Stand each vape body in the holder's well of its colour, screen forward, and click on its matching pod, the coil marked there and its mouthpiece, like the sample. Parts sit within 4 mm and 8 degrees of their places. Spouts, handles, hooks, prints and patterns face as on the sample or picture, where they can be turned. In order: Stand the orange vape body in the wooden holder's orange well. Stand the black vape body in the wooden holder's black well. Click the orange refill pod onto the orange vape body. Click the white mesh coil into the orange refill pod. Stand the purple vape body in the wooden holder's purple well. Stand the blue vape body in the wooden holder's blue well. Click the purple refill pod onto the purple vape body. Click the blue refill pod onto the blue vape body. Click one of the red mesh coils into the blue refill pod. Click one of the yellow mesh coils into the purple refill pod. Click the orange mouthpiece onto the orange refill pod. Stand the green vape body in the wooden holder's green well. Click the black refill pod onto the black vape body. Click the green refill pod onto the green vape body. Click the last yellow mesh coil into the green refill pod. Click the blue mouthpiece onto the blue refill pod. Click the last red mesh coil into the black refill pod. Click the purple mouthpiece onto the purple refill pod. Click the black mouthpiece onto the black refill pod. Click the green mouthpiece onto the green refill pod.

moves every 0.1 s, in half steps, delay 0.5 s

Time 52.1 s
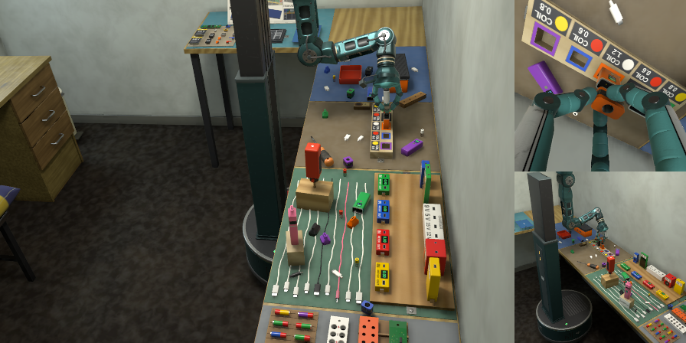C538 R591760660505600493519506598016t500487651i515509652m484509651e528713694

R500508500500500500500i480492489m519493490
Ri480493489m519493490
Ri480493490m519493490
R500506500t500506497i490496496m510496496
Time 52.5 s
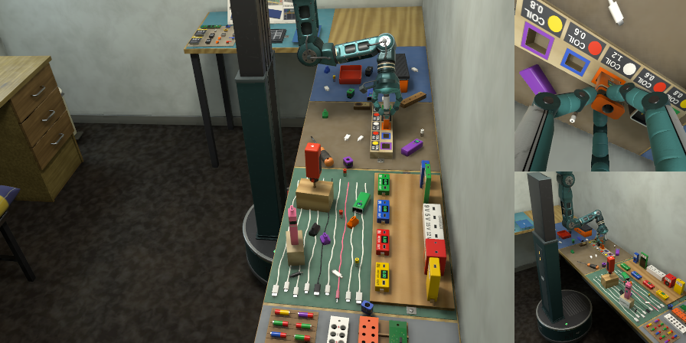C538 R591765660505600493520506598016t500487651i515509652m484509651e528713694

R500502500t500500501i499500500m501500500
R500500500502500500500t500499500i501500500m499500500
Rt500498500i501501500m499501500
Rt500498499i501501499m499501499
Rt500497500i502501500m498501500
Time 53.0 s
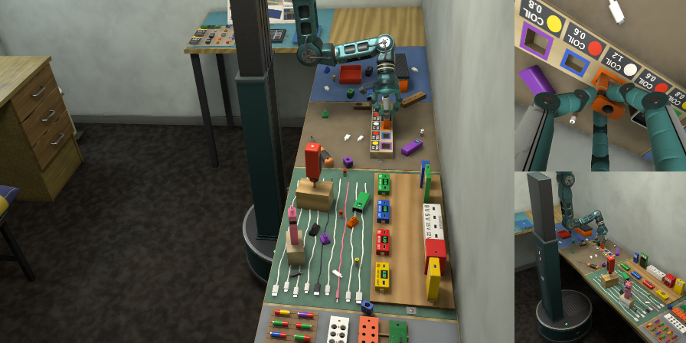C538 R591765660505600493520506598016t500487651i515509651m484509651e527713694

Rt500492500i506503500m494504500
Rt500492501i506504501m494504501
Rt500493501i503502501m496502501
R500494500t500495501i502501501m497502501
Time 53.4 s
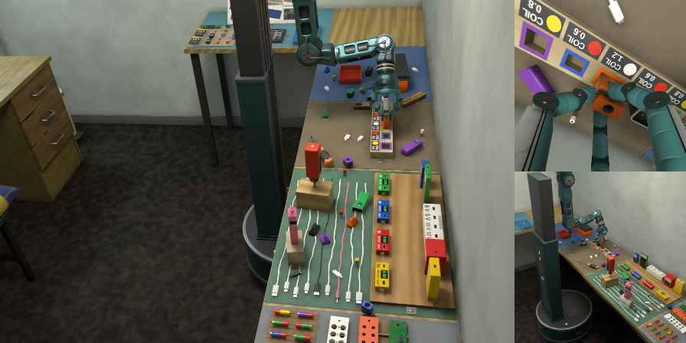C538 R591765660505600494520505598021t500485652i517510652m482510652e527713694

R500484500i501501500m499500500
R504472499t500498500
R510458498500498500500
R528454495500496500500t500499500
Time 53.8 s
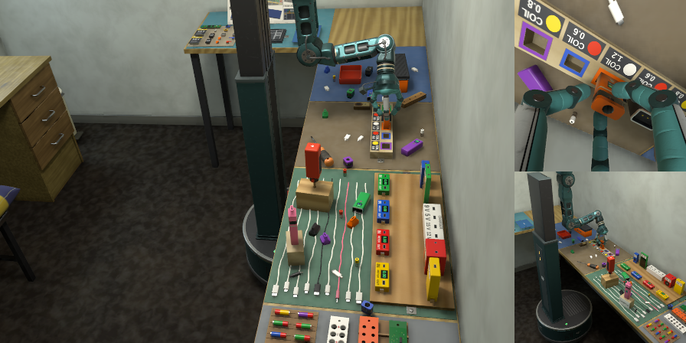C538 R591765660505600494520505598034t500477652i522513652m477513652e527713694

R547460491500494498500
R562482485500492498500
R566508484499492496500
R570532483497490495500
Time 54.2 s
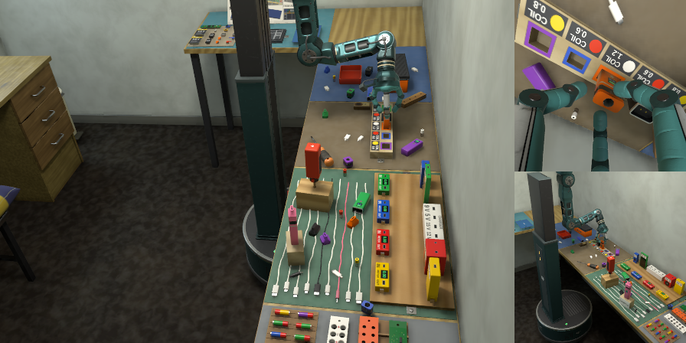C538 R592761660505600494520505598039t500473653i524514652m476514652e528713694

R574548482497486495500
R572552483497486495500
R562548485497488497500
R549538488499490496500
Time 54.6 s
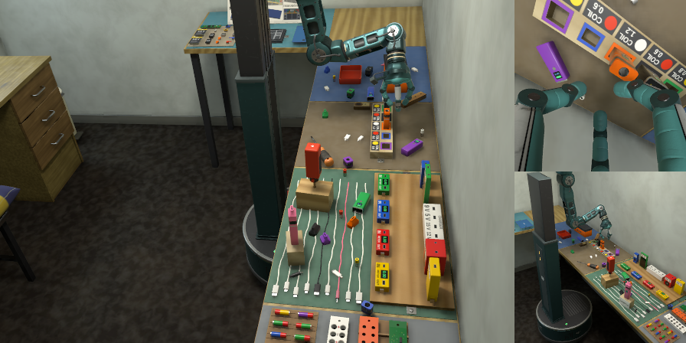C538 R602755658507600494515505599039t500472653i524514652m476514652e536712692

R529528493499494496500
R514516497
R504506499
hold
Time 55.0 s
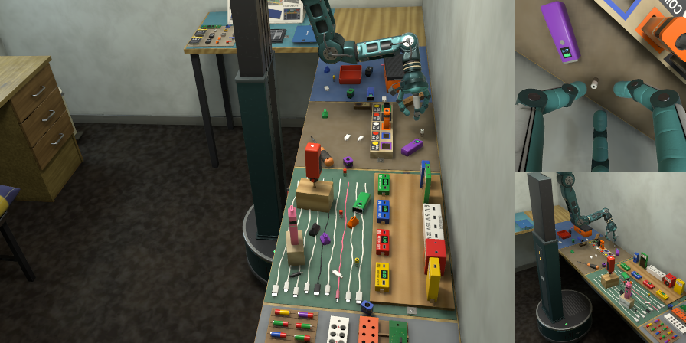C538 R618765654510599493505507600039t500472653i524514652m476514652e549709689

R498500500500498500500
hold
R500500500
R502506500t500505500i496498500m504498500
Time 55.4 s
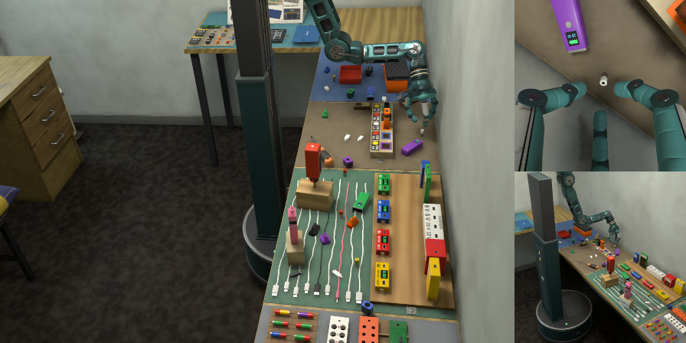C538 R623769653512599493503507600039t500472653i524514652m476514652e552708689

R502518500
R500528502t500505500i496498500m504498500
R500534502t500505500i496497500m504498500
R500534500t500505500i496498500m504498500
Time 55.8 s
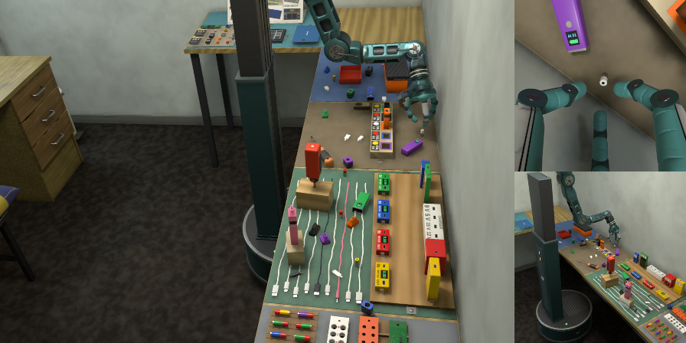C538 R623769653512599493502507600039t500472653i524514652m476514652e551708689

R500532500t500505500i496497500m504498500
R500526500500502500500t500505500i496497500m504498500
R500518500t500505500i496497500m504498500
R500510500t500505500i495497500m504498500
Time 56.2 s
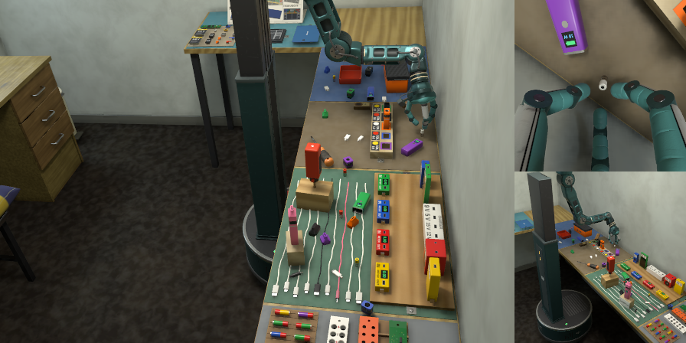C538 R623773653512599493502507600030t500478653i520512652m480512652e552708688

R500506500t500505500i495497500m504498500
Rt500505500i495497500m504498500
Rt500503500i499499500m504498500
Rt500502499i497498499m502499499
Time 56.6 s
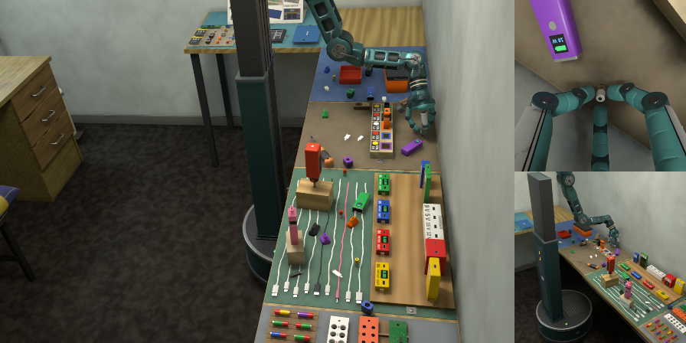C538 R623780653512599493503507600018t500484653i515509653m484509652e553708688

Rt500507496i490494494m509495495
Rt500513493i483490489m515491490
Ri484491490m514492491
Rt500511494
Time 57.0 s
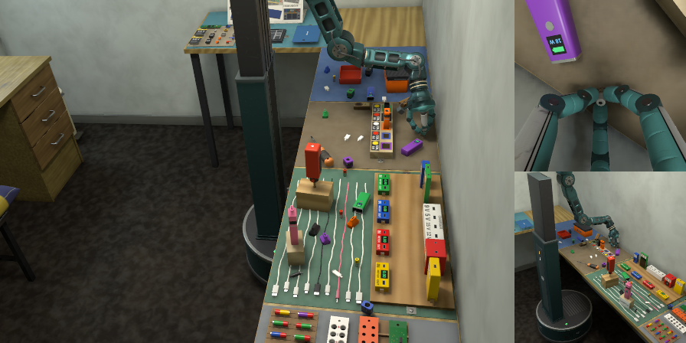C538 R623781653512599493503507600009t500489653i511506653m488507653e554707688

R500494500
R500486500
R494474501m513493492
R486462503
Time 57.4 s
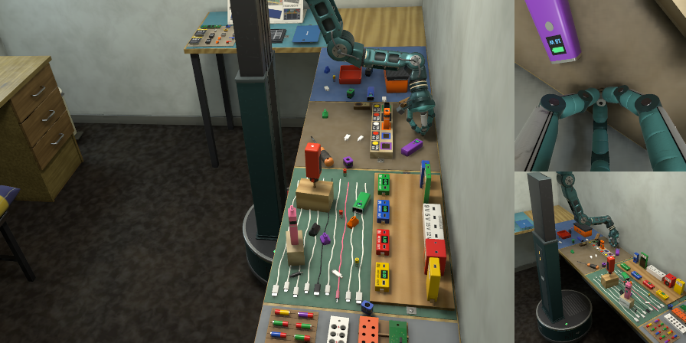C538 R623781653512599493503507600006t500490652i510506653m489506652e554707688

R471448509500504500500
R454440515500506500500
R441432520500510500500t500512493i483490489m515492491
R435430522500512500500t500514492i481489487m517491489
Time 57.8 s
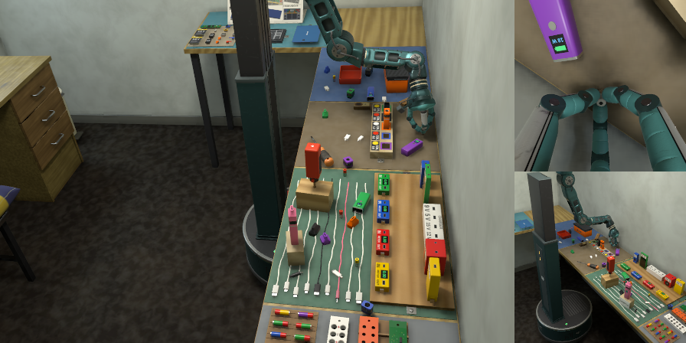C538 R623779653512599493503507600006t500491652i510506653m489506652e554708688

R433428522500512500500t500515491i479488486m519490488
R431432523500512502500
R433442522500512502500
R439458519500512502500
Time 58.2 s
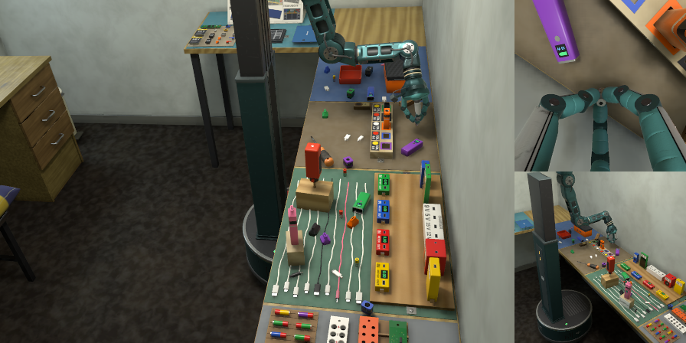C538 R616768655512599492506507600006t500491652i510506653m489506652e546710690

R452476516500508502500
R467492510500504502500
R482500504t500512493i482490488m516491490
R494502501t500510495i485491491m513493493
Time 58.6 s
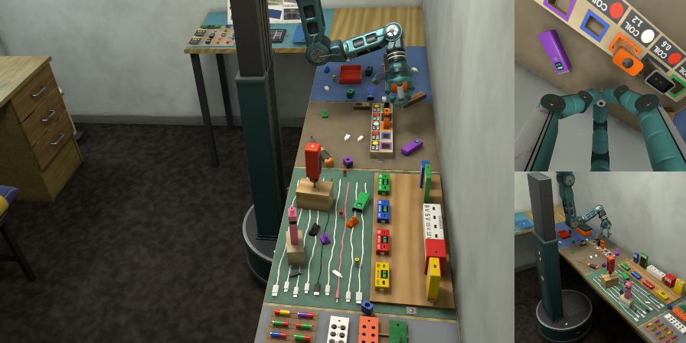C538 R600752660512599491516507598006t500491652i510506652m489506652e533712693

hold
hold
R501510498506502507500
R501520498509502512500
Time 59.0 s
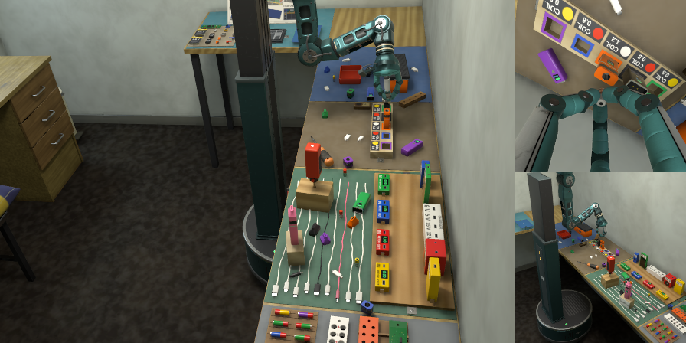C538 R592748663511599490519507598006t500491652i510506652m489506652e528713694

R501530498507502511500
R500534500504502507500
R500530498
R500522498
